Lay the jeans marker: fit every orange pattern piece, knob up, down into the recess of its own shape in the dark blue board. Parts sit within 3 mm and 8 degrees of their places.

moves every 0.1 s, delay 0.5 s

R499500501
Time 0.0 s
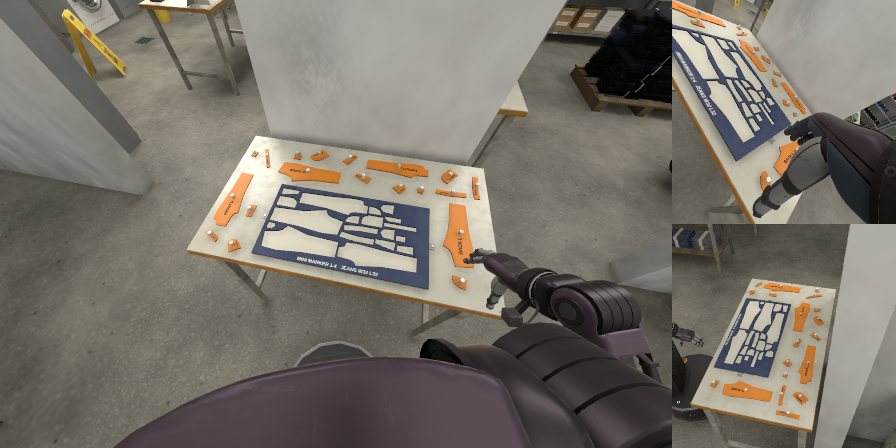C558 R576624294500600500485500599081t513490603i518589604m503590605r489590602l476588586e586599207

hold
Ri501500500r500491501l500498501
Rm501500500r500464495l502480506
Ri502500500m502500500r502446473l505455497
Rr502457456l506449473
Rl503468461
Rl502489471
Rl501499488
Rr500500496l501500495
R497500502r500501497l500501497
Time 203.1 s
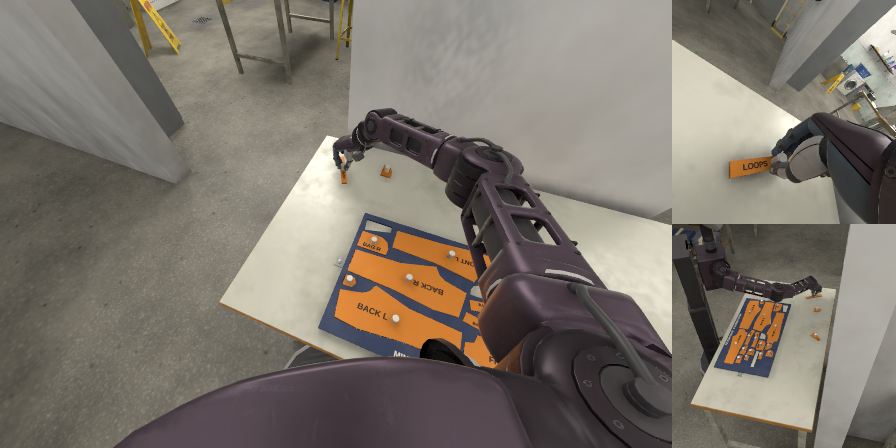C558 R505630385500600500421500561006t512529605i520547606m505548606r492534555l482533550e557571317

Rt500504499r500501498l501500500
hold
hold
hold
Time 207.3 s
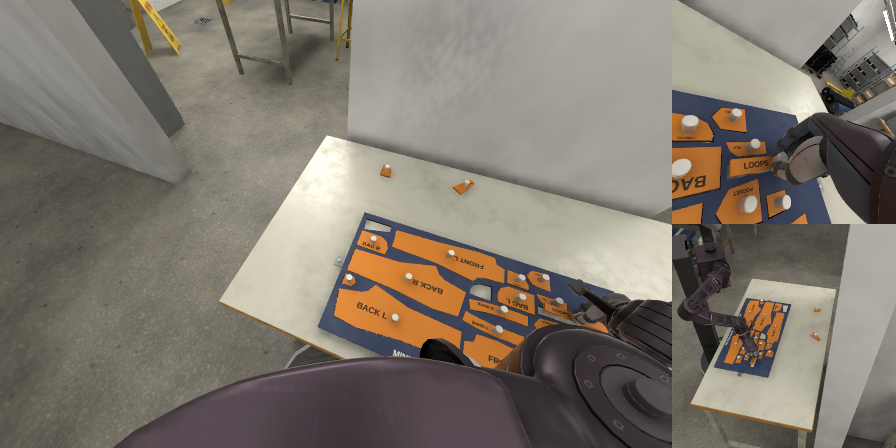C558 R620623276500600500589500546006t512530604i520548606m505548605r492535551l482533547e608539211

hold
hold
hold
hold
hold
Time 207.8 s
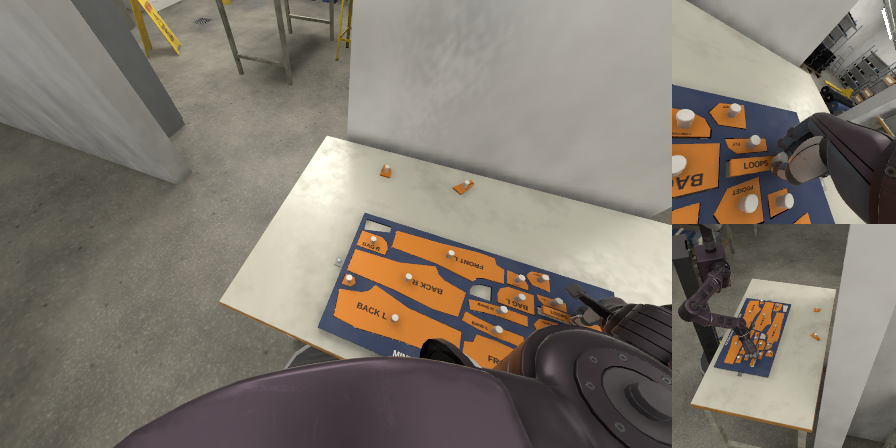C558 R621625276500600500589500546006t512530604i520548606m505548605r492535551l482533547e608540211

hold
R499500502
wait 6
R500501501501499499500
R500503502502498498500
R499506501
R499508501
R499506501500500499500
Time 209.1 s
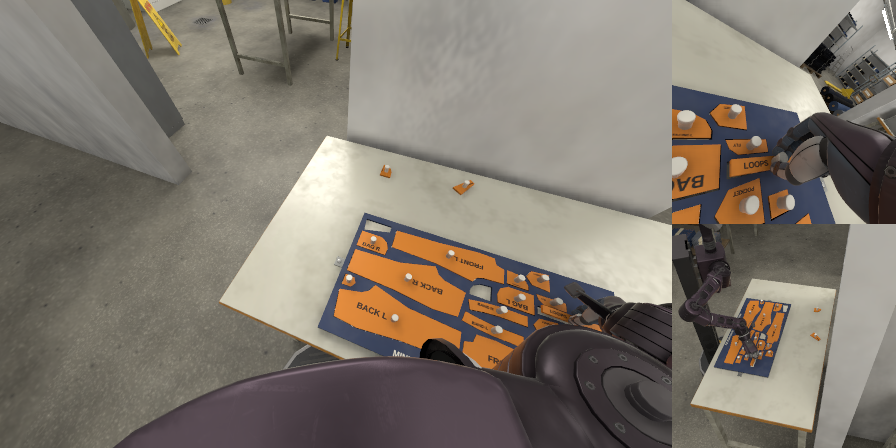C558 R621626276500600500589500546006t512530604i520548606m505548605r492535551l482533547e609540212

R499503501
R499501500
hold
hold
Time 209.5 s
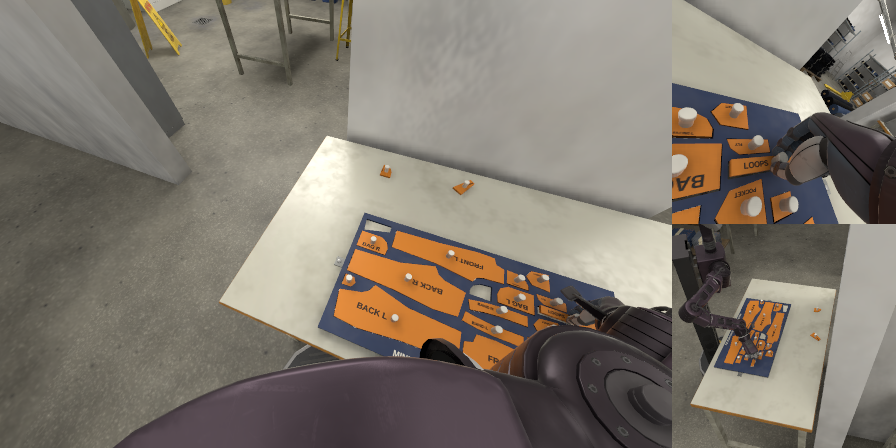C558 R621627276501600502588498547006t512530604i520548606m505548605r492535551l482533547e609542211

hold
hold
Rt500502500i500499500m500499500
R499499501t500499500i500499500m500499500
R499498501t500498500i500502500m500502500
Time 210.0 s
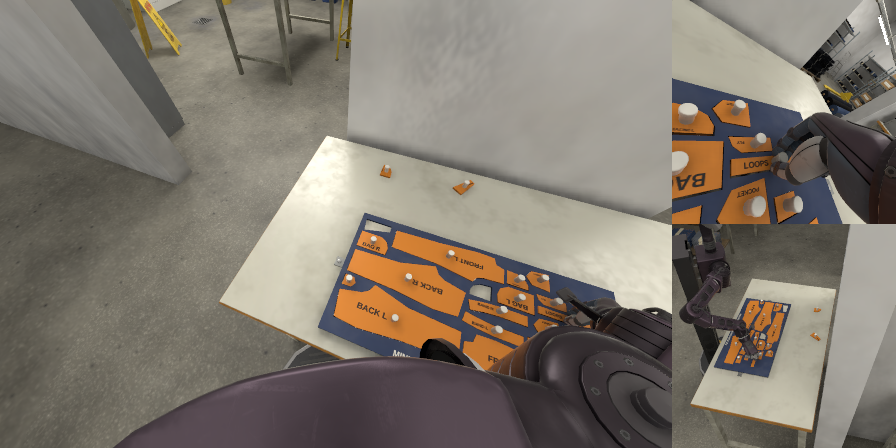C558 R621629276502600502588497547006t512530604i520548606m505548605r492535551l482533547e609543212

R499497501t500496500i500505500m500504500
R497491505499497500500t500492500i500510500m500509500r500500501l500500501
R495483512499494500500t500494500i500508500r500500502
R491476528499485500500
R487473544499477500500i500501500r500500502l500500501
R483481556499471501500l500500501
R482492562499468501500r499500502l500500501
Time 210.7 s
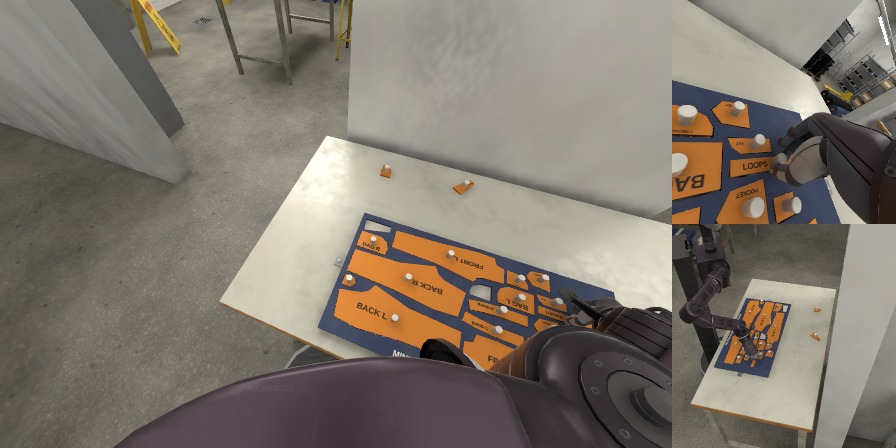C558 R621628277502600502588497548012t512526605i520551606m505551605r492535551l482533547e609543212

R481498564500467500500l500500501
R481499564500467500500
R481500564500466500500r500499501e508513546
R481500564500466500500
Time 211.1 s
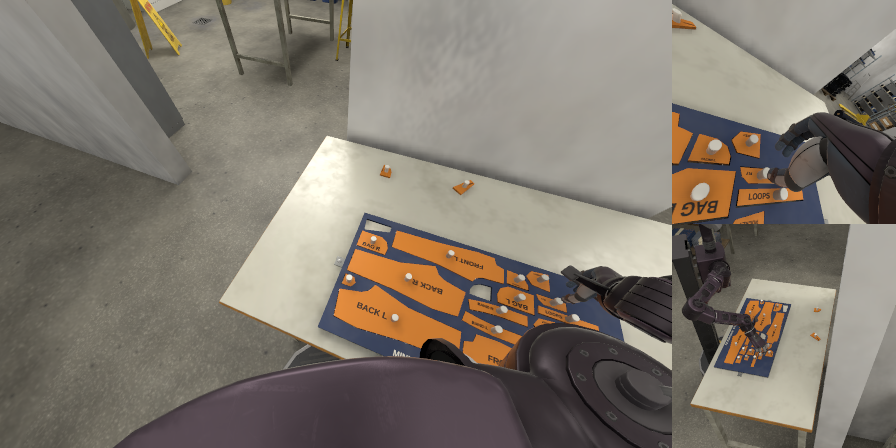C558 R617618290502600501573498568023t512522604i520557606m505557605r492535553l482533548e610537217

R481499563501467500500l500499501
R482500563500467500500
R482501563500467500500
R481502563501466500500
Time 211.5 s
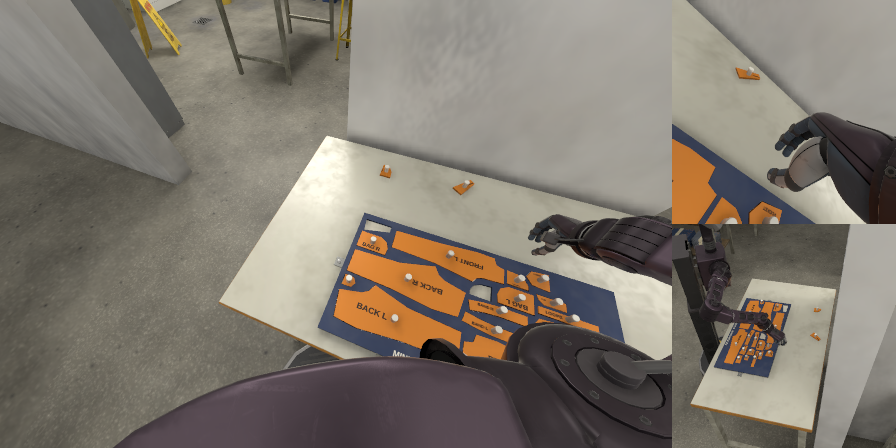C558 R609617316500600500534500594023t512521604i520557606m505557605r491535555l482533549e615538235

R482508559501468500500
R484515551501472500500
R488515534501481499500
R493511518501489499500
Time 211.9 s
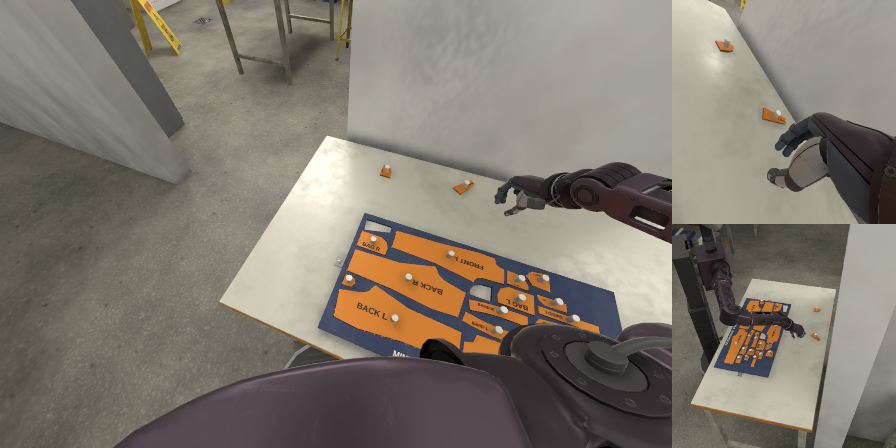C558 R601617342500600499486501599023t512521604i520557606m505557605r491534555l482532550e616547256

R498505506
hold
R500500499
hold
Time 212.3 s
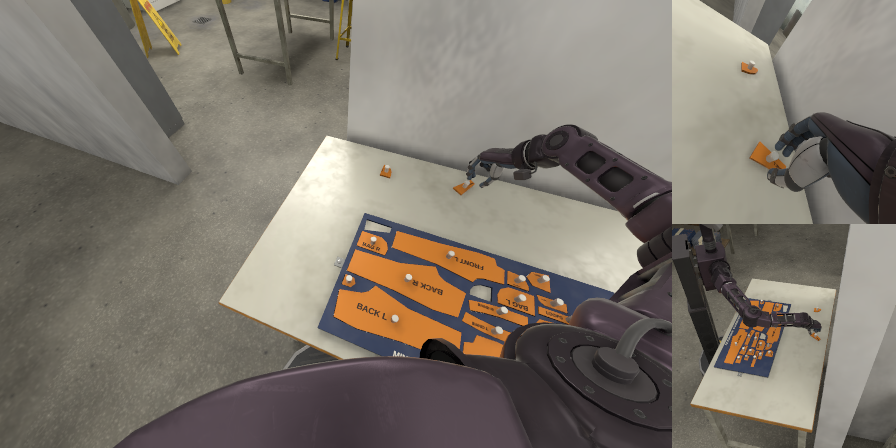C558 R594622365499600499447500585023t512521604i520557606m505557605r491534555l482532550e607563279

hold
hold
hold
hold
R500498499
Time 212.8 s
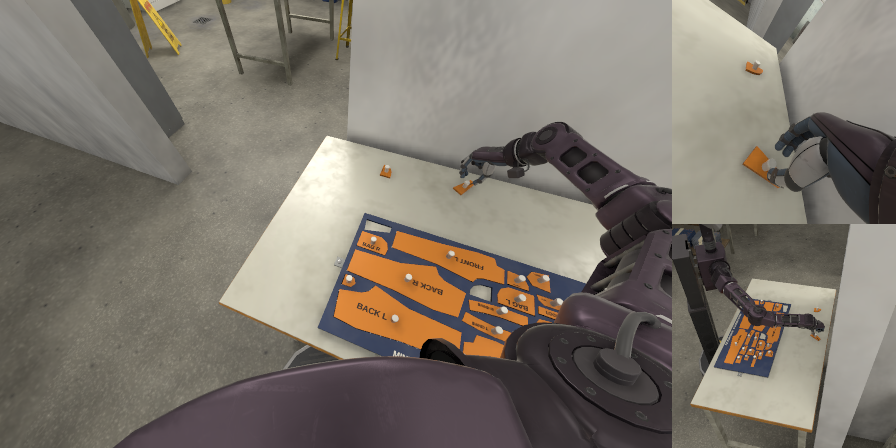C558 R593624368500600500442500581023t512521604i520557606m505557605r491534555l482532550e602567286

R500498498
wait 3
R499505499t500505500i500494500m500495500
R499510499
R499512500t500505500i500493500m500495500
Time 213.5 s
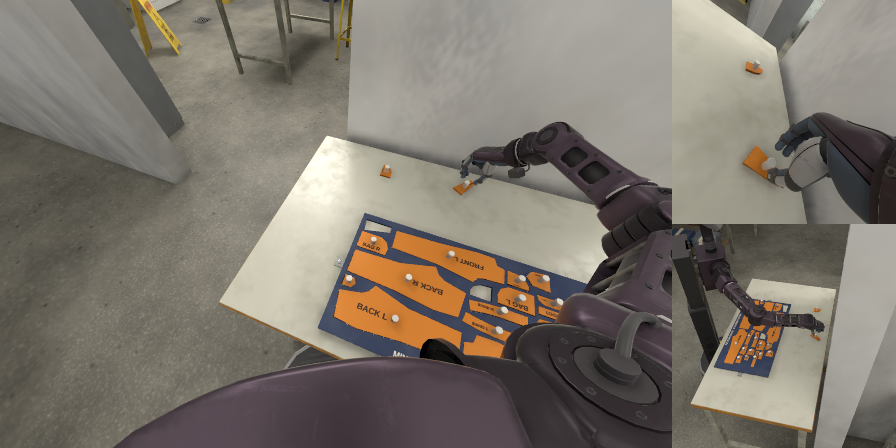C558 R593624368500600500442500581023t512521604i520557606m505557605r491534555l482532550e603566286

R499512500t500505500i500493500m500494500
R498509499t500504500i500493500m500494500
R499505499t500505500i500493499m500494500
Rt500501500i499494499
Rt501505498i499497498m500498498r500500499l501501499
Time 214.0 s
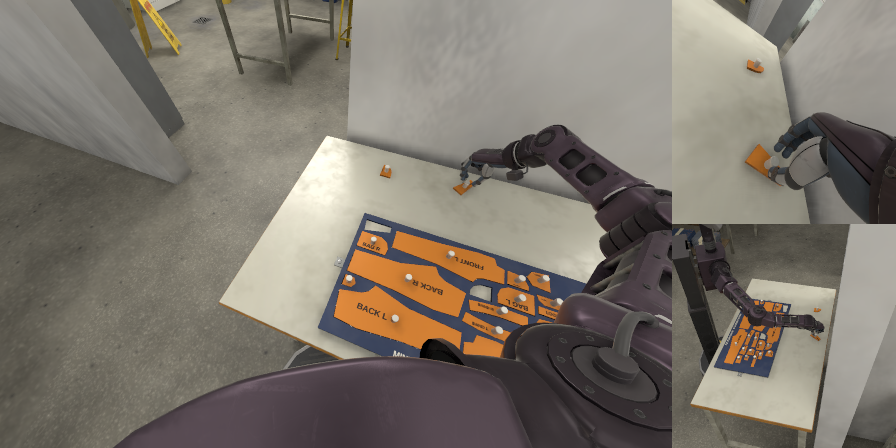C558 R593626368500600500442500581016t512524605i520553606m505554606r491534555l482532550e602567286

Rt501506498i499498499r500500498l501501498
Rr500500497
Rt501505499l500500498
Rr500500498l500500498
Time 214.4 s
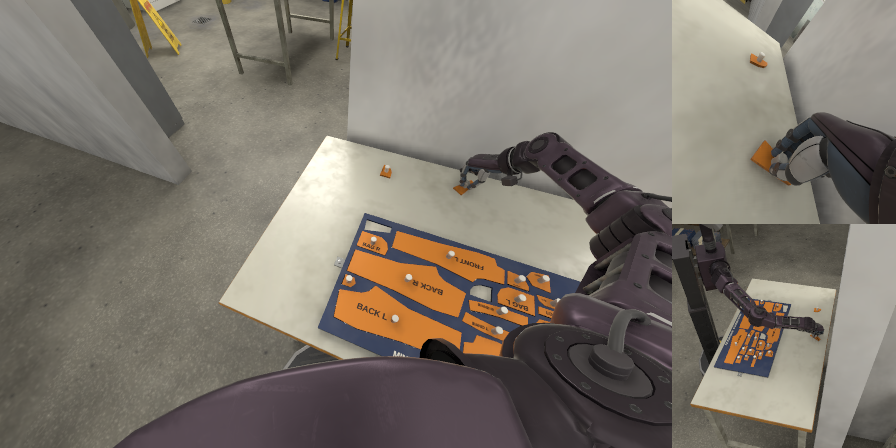C558 R593630368500600500442500581006t512528605i521546606m505548606r491534555l482532550e601569287

hold
hold
Rr500501499
hold
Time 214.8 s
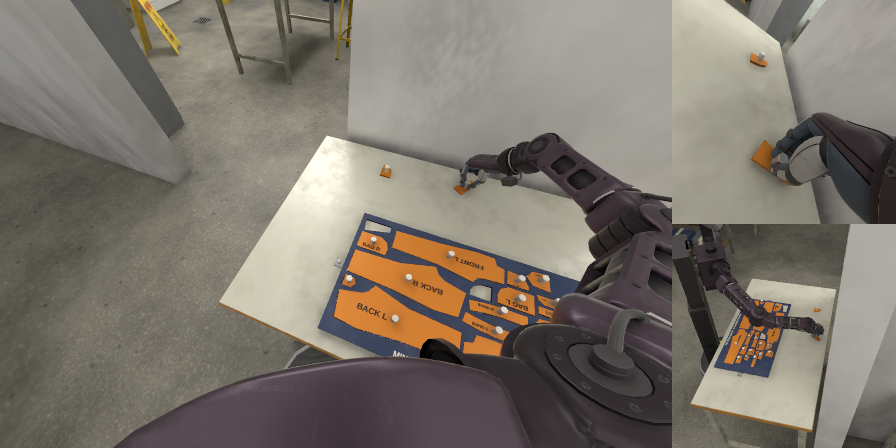C558 R593630368500600500442500581005t513529604i520545606m505548605r491534553l482533548e601569287

hold
hold
hold
Ri499498499
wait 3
R498492499
R496483498
R487472493500504500500
R474466486500509500500
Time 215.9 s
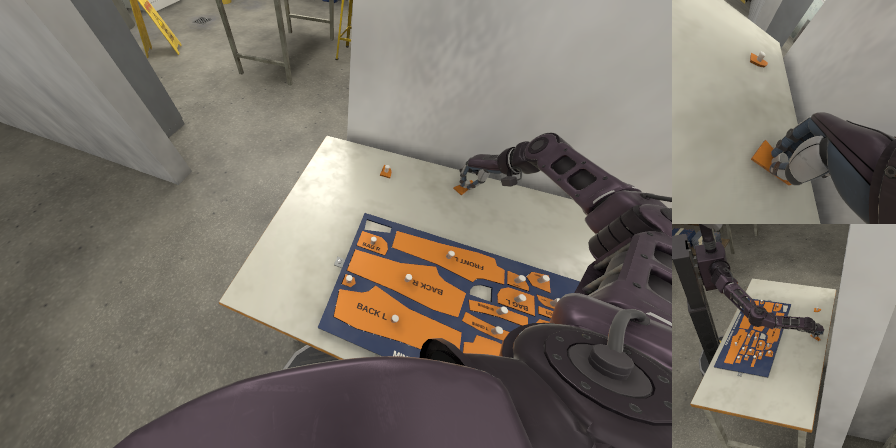C558 R593630368500600500442500581005t513529605i520546606m505548605r492535551l482533547e601569287

R459469478500514500500
R447477472500518500500
R440488469500520501500
R439496469500520501500
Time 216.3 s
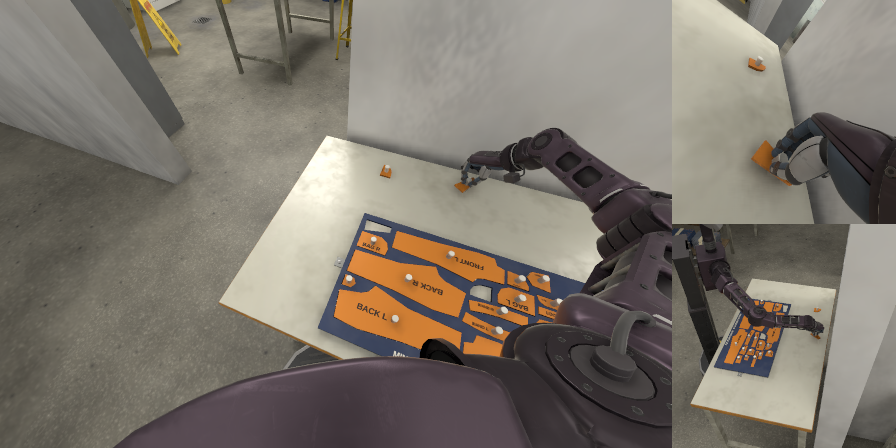C558 R592626367500600500442500582005t513529605i520546606m505548605r492535551l482533547e602568286

R439500469499521501500e496505508
R439501470500521500500e489510520
R440505471500521500500e482519528
R442510471500520501500e473524535
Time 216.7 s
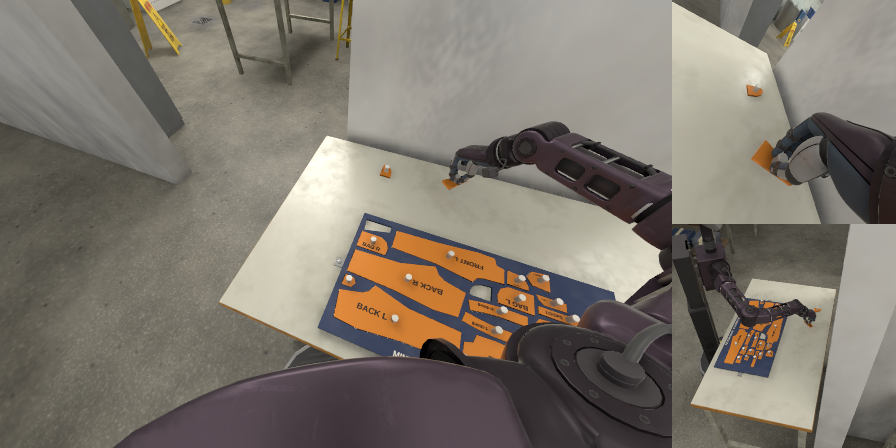C558 R575615358501600500461500592005t513529605i520546606m505548605r492535551l482533547e609560277

R455513477500516501500e475511534
R468513484500511501500e477488534
R476513488500508500500e475468537
R478513489500508500500e467461540
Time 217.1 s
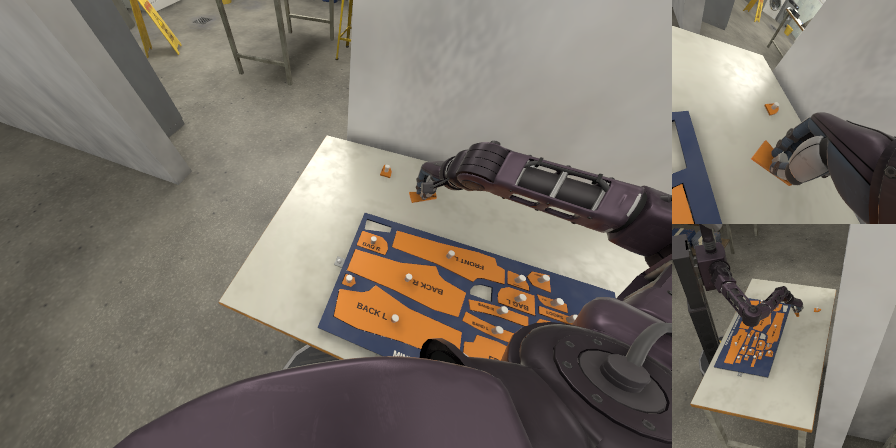C558 R550615345501600500489500599005t513529605i520546606m505548605r492535551l482533547e607561280

R482512490499507500500e468468533
R487510492499506500500e472478524
R493507494e483489513
R497503497e493495505
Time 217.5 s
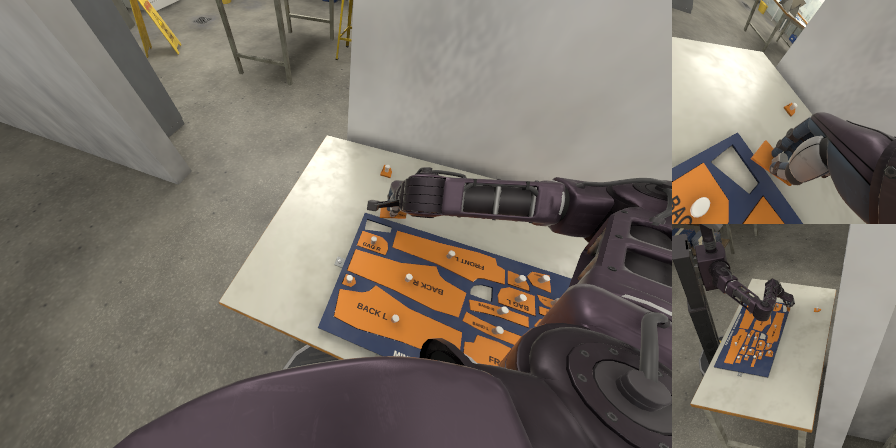C558 R533620336500600501510500599005t513529605i520546606m505548605r492535551l482533547e597565294

hold
hold
R499500499500500499500
hold
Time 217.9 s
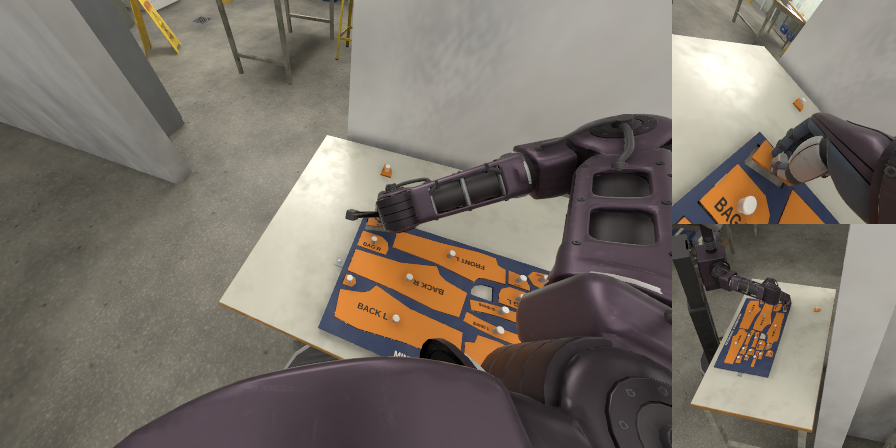C558 R527624333500600501519500598005t513529605i520546606m505548605r492535551l482533547e585552307

hold
hold
hold
hold
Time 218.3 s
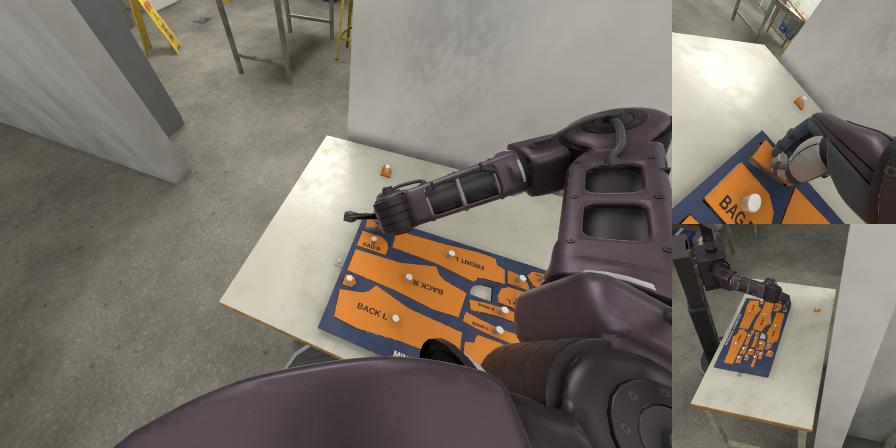C558 R526625332500600500519500598005t513529605i520546606m505548605r492535551l482533547e583551309

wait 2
R499501500500499500500
R498502500500498500500
R498505499
R499507499
R499506499
R499503500
hold
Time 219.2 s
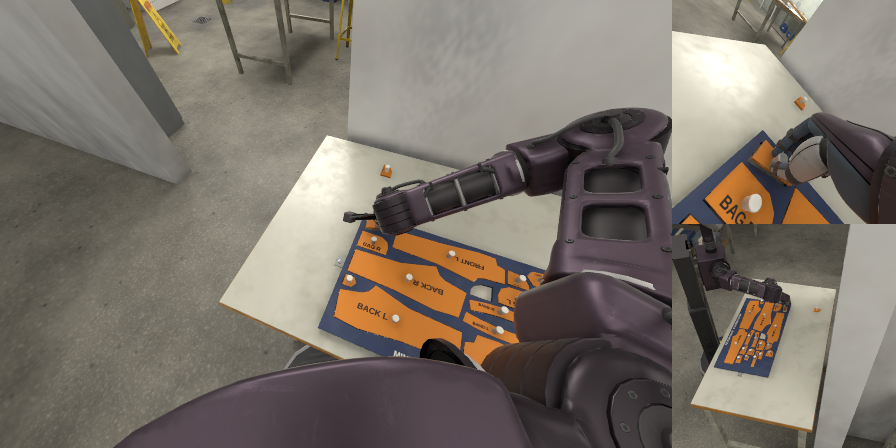C558 R526626332500600500518500598005t513529605i520546606m505548605r492535551l482533547e583551309

hold
hold
hold
hold
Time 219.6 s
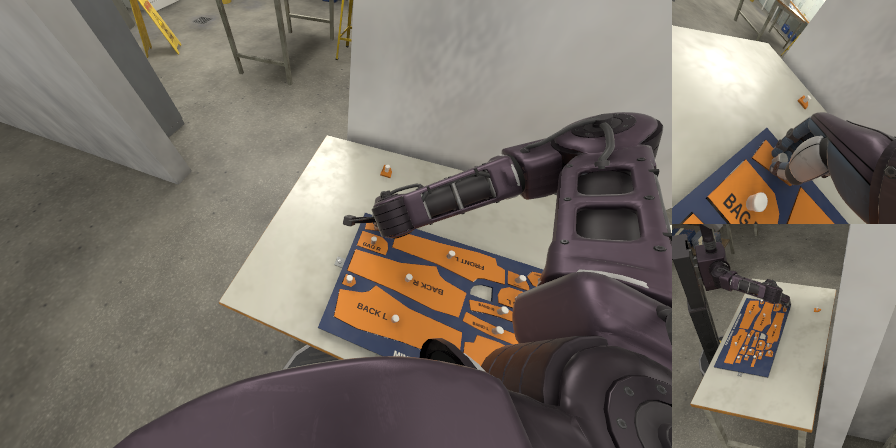C558 R526628332500600500518500598005t513529605i520546606m505548605r492535551l482533547e582553309

Rt500502500i500499500m500499500
R500499499t500501500i500499500m500499500
R499498499t500498500i500502500m500502500
R499496499t500496500i500504500m500504500
R499490499t500491500i500513500m500509500r500500501l500500501
R500484500i500510500m500508500r500500502
R500478504t500497500m500505500r500499503
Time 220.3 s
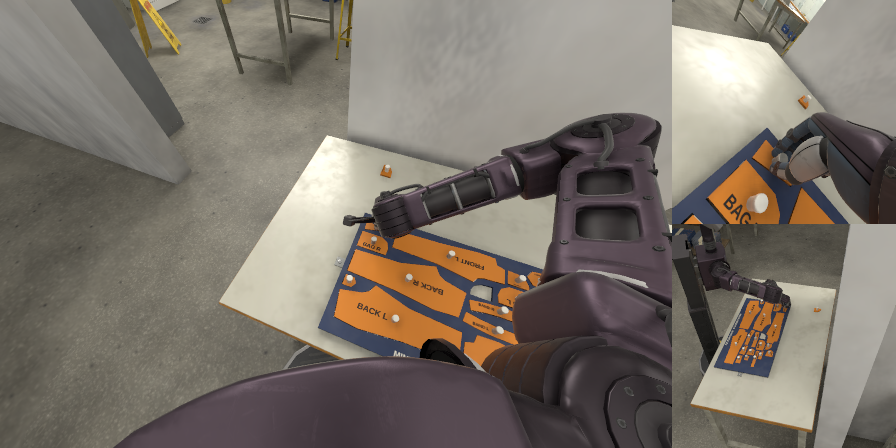C558 R526628332500600500518500598006t513529605i520546606m505548605r492535551l482533547e582553309

R502475511m500501500l500500501
R506483526r500500502l500500501e507485495
R510494541i500499500l500500501e504490497
R512499552r500500501l500500501e500492500
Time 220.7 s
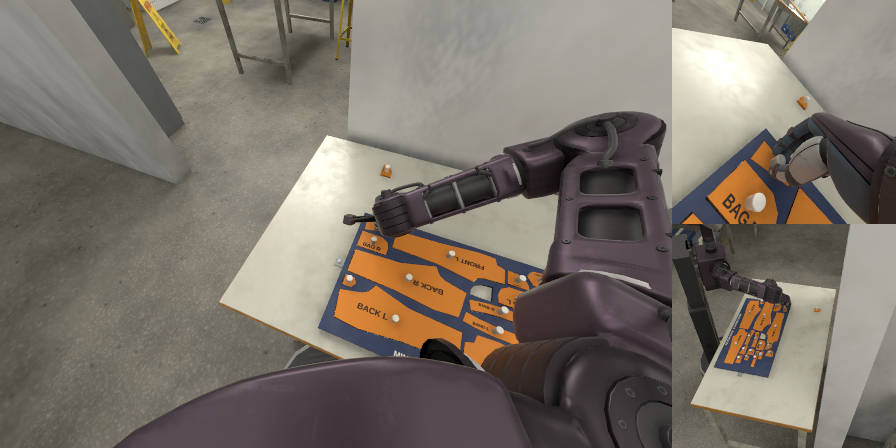C558 R526626332500600500518500598015t513525605i520551606m505553605r492535551l482533547e583552309

R513500557e494496504
R514499560l501500501e490499507
R514501559e487503509
R513507555e483506511
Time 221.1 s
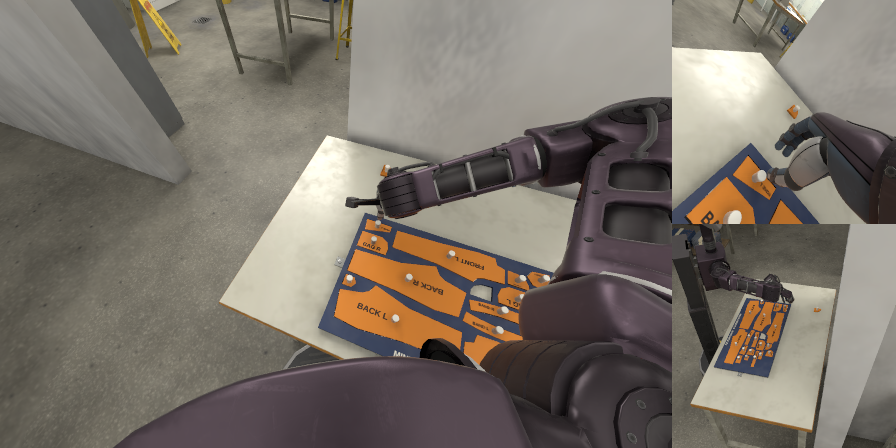C558 R527618338500600500518500598024t513521605i520558606m505557605r492534554l482533548e585546307

R511513549
R508513534
R504511518
R501506506
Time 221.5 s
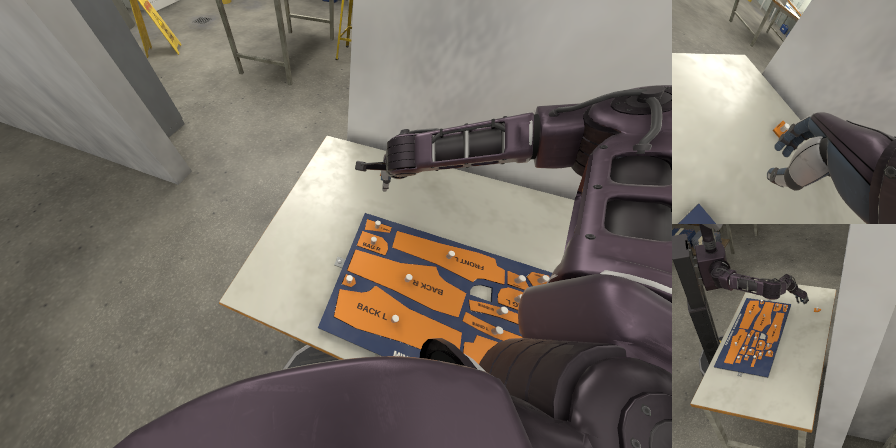C558 R533618361500600499518501598023t513521605i520557606m505557605r492534555l482533549e583545309

hold
hold
hold
hold
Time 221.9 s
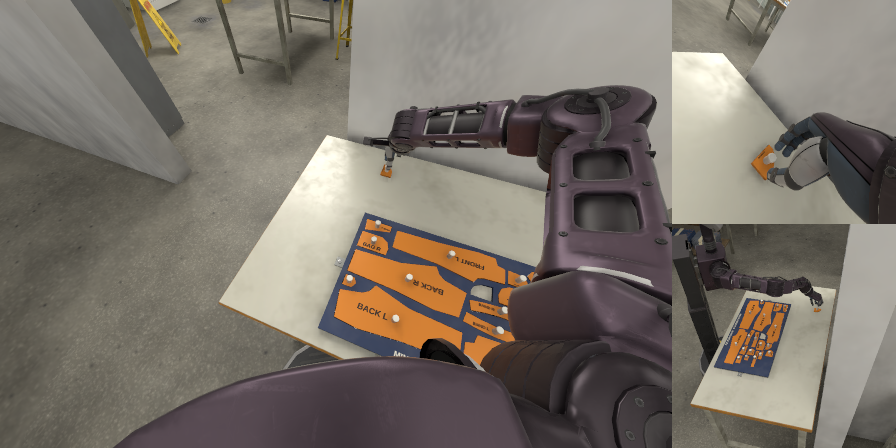C558 R538622381500600499518501598023t513521605i520557606m505557605r492534555l482533550e575548313

hold
hold
hold
R499500499
hold
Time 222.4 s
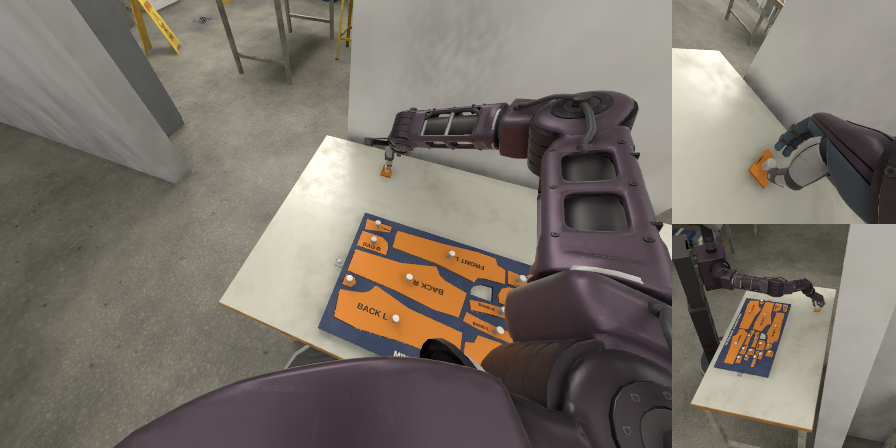C558 R538623383500600500518500598023t513521605i520557606m505557605r492534555l482533550e574549314

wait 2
R499504499t500507500i500493500m500495500
R499509499
R500512499t500507499i500493499m500495500
R500512499t500506499i499492499m500495500
R499509499t500505500m500495500
R499505499t500501500i499499500m500499500
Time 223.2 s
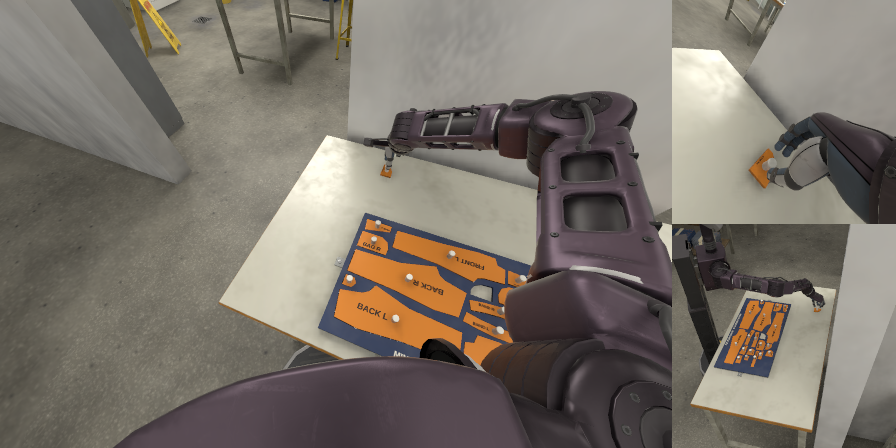C558 R538624383500600500518500598023t513521605i520557606m505557605r492534555l482533550e574549314

Rt501504498i500501499m500499498r500500499l500500499
Rm500499499r500500498l500500498
R500500499t500506498i500497500m500496499r500500497
Rl500500498
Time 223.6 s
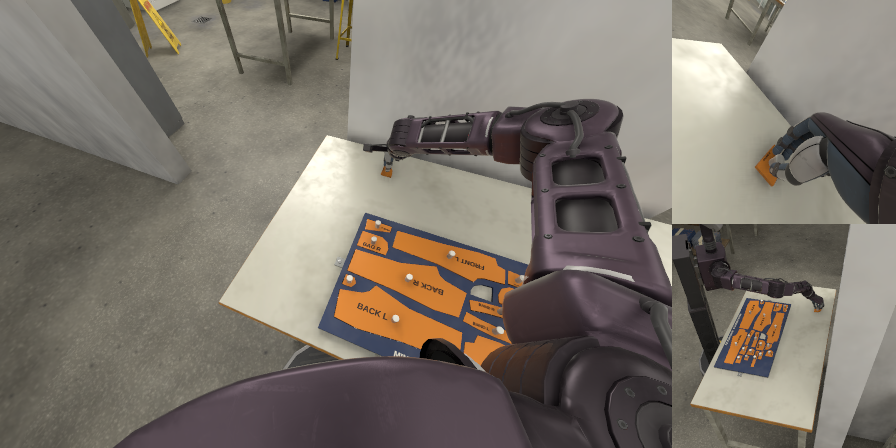C558 R538628383500600500518500598009t513529605i520549605m505551605r492534555l482533550e573552314

hold
Rr500501498
hold
hold
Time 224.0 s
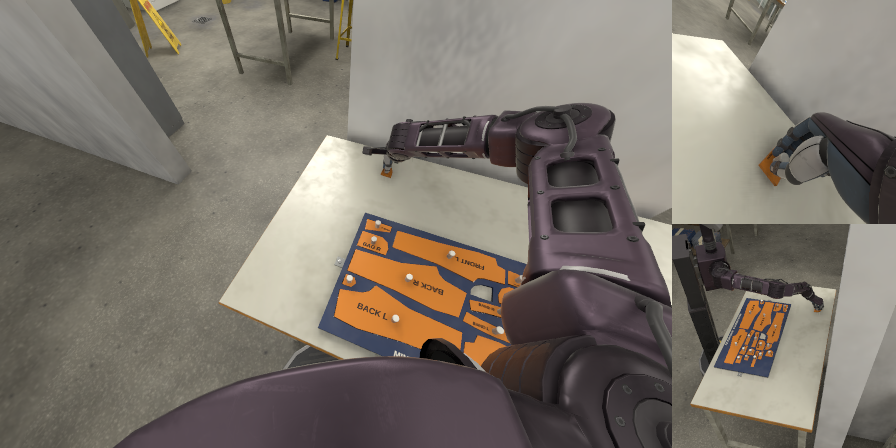C558 R538630383500600500518500598006t513530604i520547605m505551605r492534554l482533549e573553314

Ri500499499m500498499l501500500
hold
hold
hold
hold
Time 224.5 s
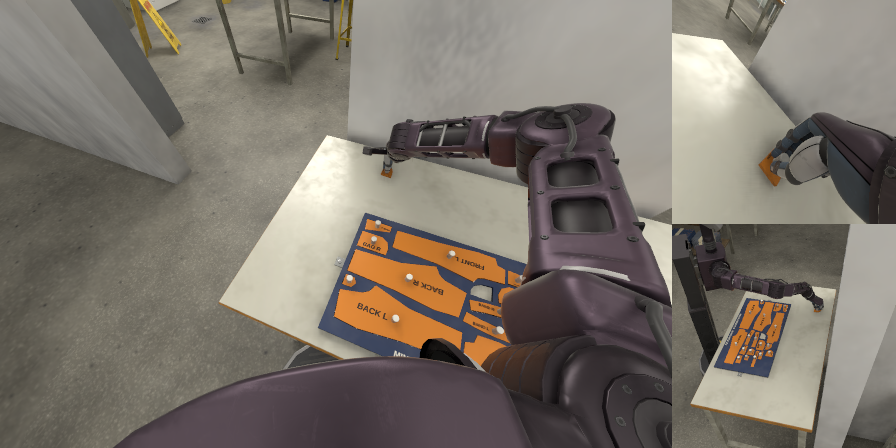C558 R538630383500600500518500598005t513530604i520545606m506550605r492535551l482533547e573553314

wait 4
R499492498
R500483496500498500500
R505472486500493500500
R511466474500487500500e535474478
R519469458500480500500e547478466
R523477446500474500500e557493452
R526488440499470501500e557505443
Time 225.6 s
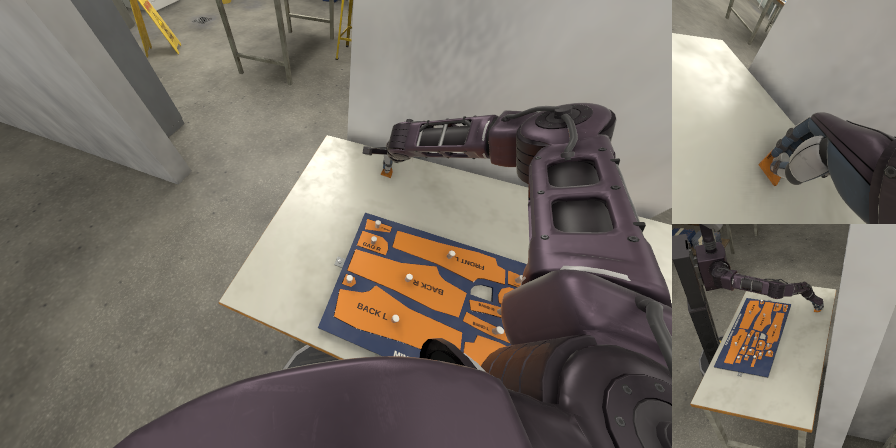C558 R538629383500600500518500598005t513531604i520546605m506550605r492535551l483533547e573553314

R527495439499469501500e549509439
R526500438499469500500e542513436
R525499439500470500500e533515434
R526500439500469500500
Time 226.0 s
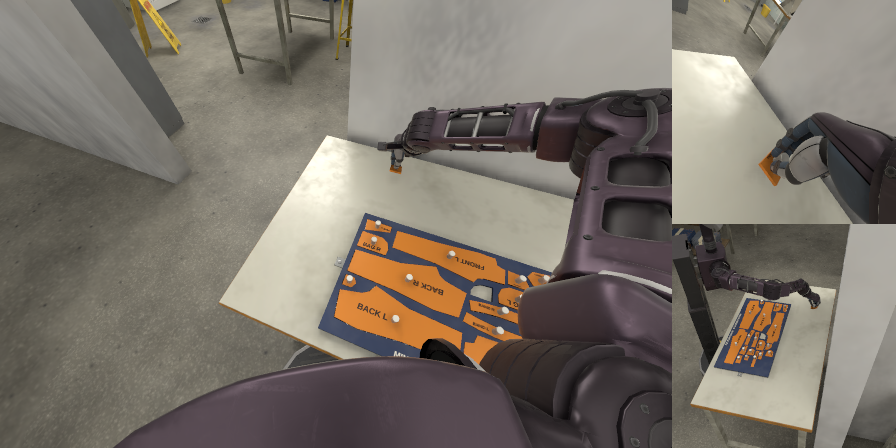C558 R544616370500600500495500600005t513531604i520546605m506550605r492535551l483533547e593544300

R527500438499469500500
R526500439499469500500
R526501439499469501500e505514441
R526506440499469501500e501514444
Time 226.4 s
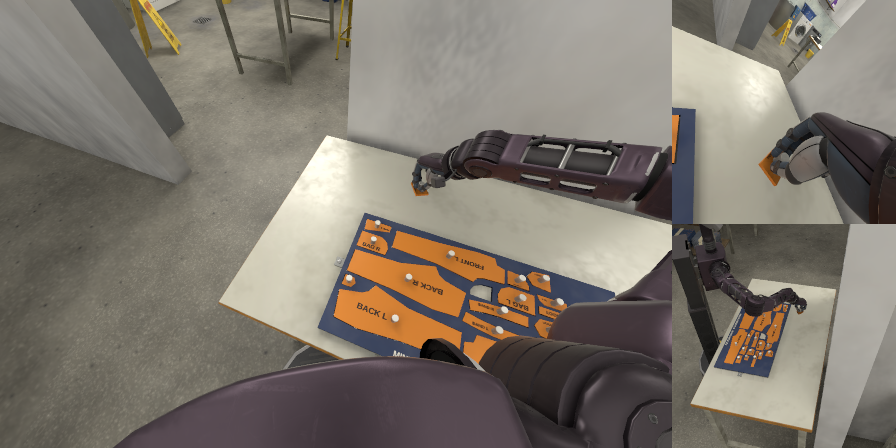C558 R554614349500600500459500591005t513531604i520546605m506550605r492535551l483533547e607548281

R525513441499469500500e497513453
R525522443499471500500e495510461
R522525451499475500500e495506471
R515521466499482500500
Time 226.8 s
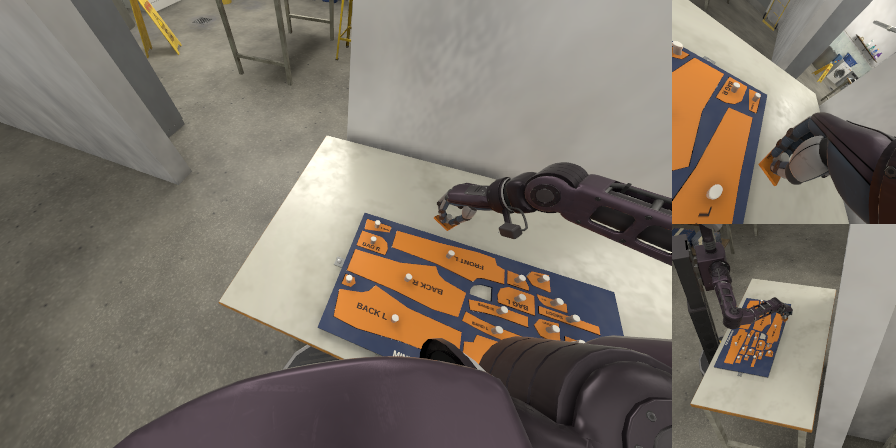C558 R565614324501600500424500565005t513531604i520546605m506550605r492535551l483533547e616554254

R508513481499490500500
R503506492499495500500
hold
R499501500
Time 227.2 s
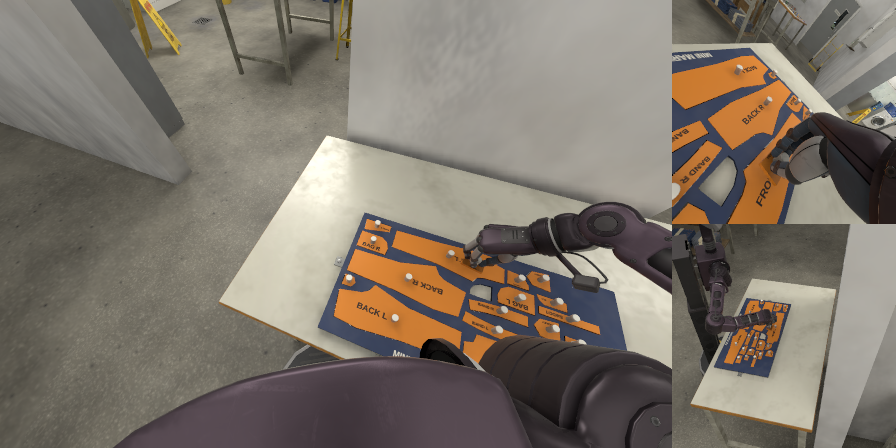C558 R577619300500600501404500528005t513531604i520546605m506550605r492535551l483533547e615559234

hold
hold
hold
hold
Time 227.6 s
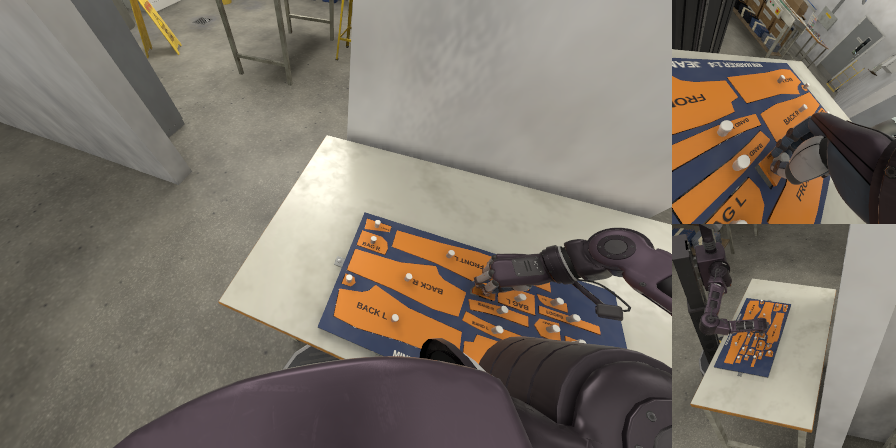C558 R581625290499600500400499510005t513531604i520546605m506551606r492535551l483533547e614559229

hold
hold
hold
hold
R499500502
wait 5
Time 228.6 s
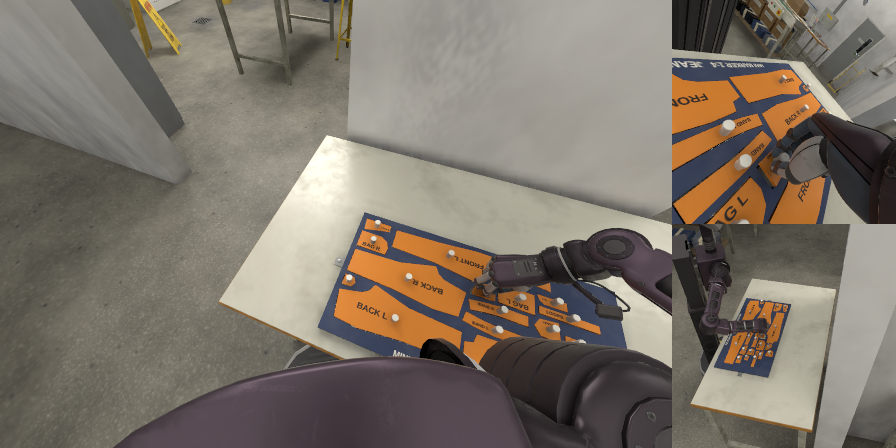C558 R581625290500600500400500510005t513531604i520546605m506551606r492535551l483533547e615559229

hold
R500500501
R500502502
R499505501
R499507501
R499506500
R499503500
hold
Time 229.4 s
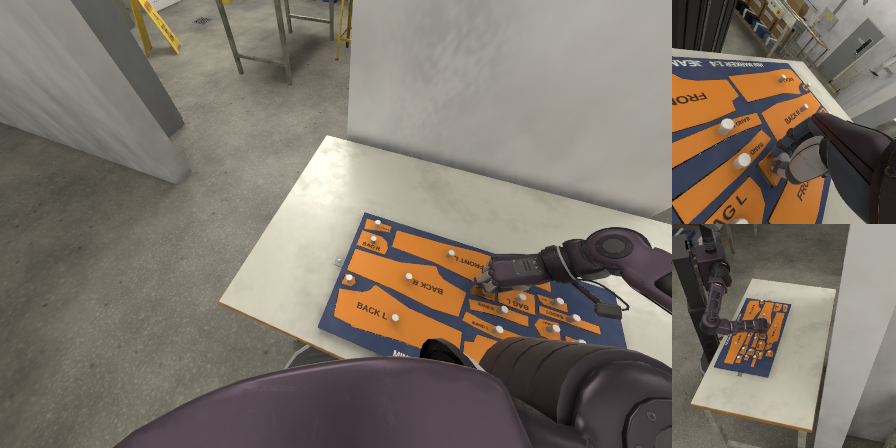C558 R581626290500600500400500510005t513531604i520546605m506551606r492535551l483533547e615559230

hold
hold
hold
hold
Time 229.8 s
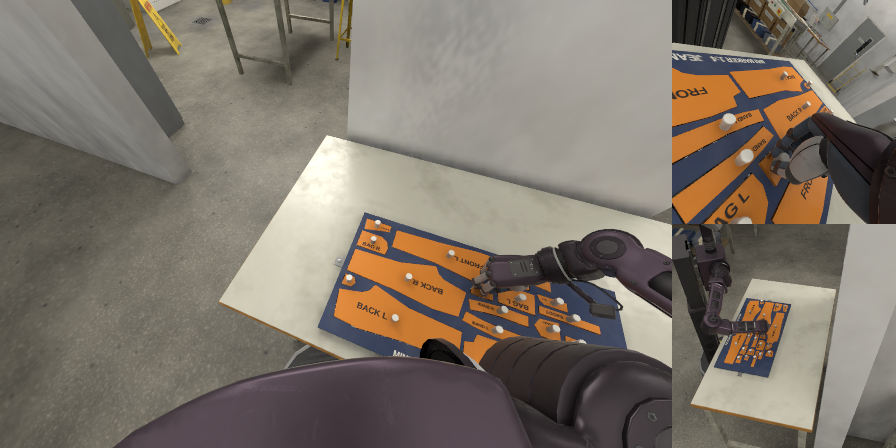C558 R581628290499600500400500510005t513531604i520546605m506551606r492535551l483533547e615559231

Rt500502500m500499500
R499499501t500499500i500499500m500499500
R499498501t500498500i500502500m500502500
R499497500t500496500i500505500m500504500
R499491500t500490500i500515500m500511499r500500501l500500501
R499483500t500478500i501523500m500521499r500500502
R499473500t500469500i500532500m500529500r500499503
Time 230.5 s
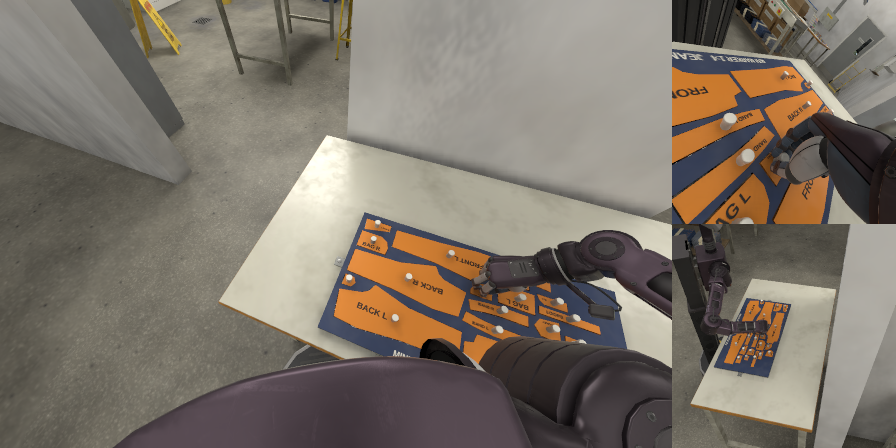C558 R581628290500600500400500510005t513530604i520546605m506551606r492535551l483533547e615559231

R499466500t500470499i499528500m500528500l500500501e499491494
R499463500t500480498r500500502l500500501e500484496
R499463501i499508498l500500501e501481497
R499466501i500503499r500500501l500500501e501482497
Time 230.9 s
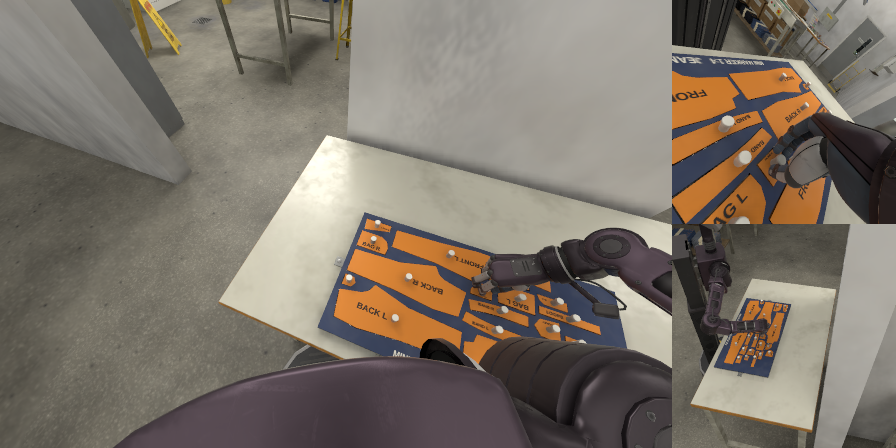C558 R581624290500600500400500510028t513520605i521559605m506562605r492534552l482533547e615559230

R499471501l500500501
R499483500e500491499
hold
hold
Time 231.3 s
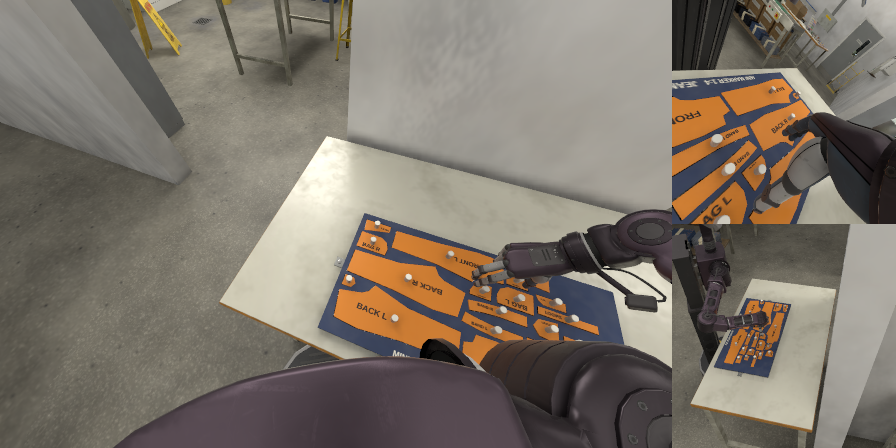C558 R582612290500600500400500510081t513491604i520587605m506589605r492534554l482533548e614556228

hold
hold
hold
hold
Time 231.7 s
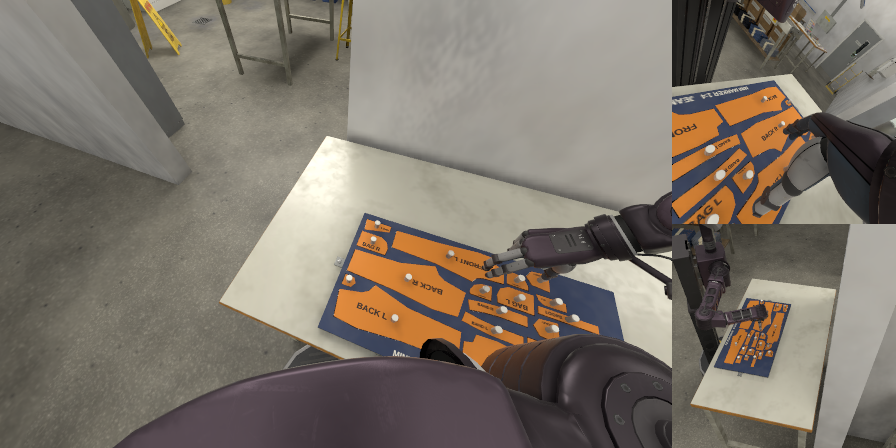C558 R582603290500600500400500509081t513490603i520589604m506590605r492534555l482533549e615551227

hold
hold
hold
hold
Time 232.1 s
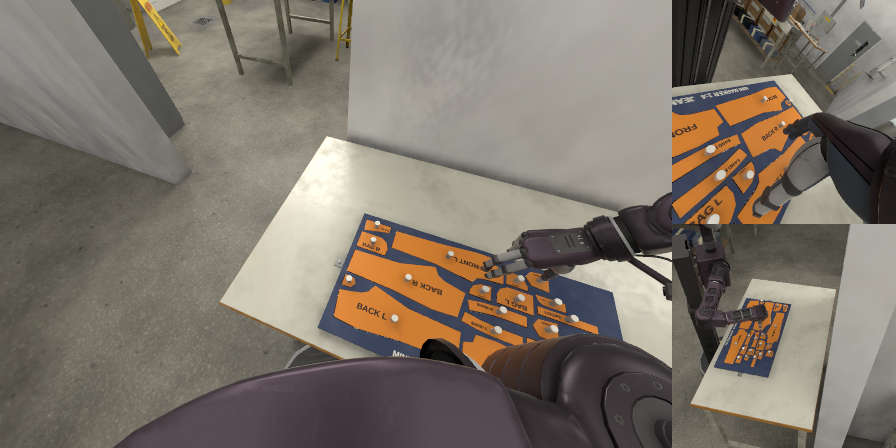C558 R582603290500600500400500510081t513490603i520589604m506590605r492534555l482533549e615550227

hold
hold
hold
hold
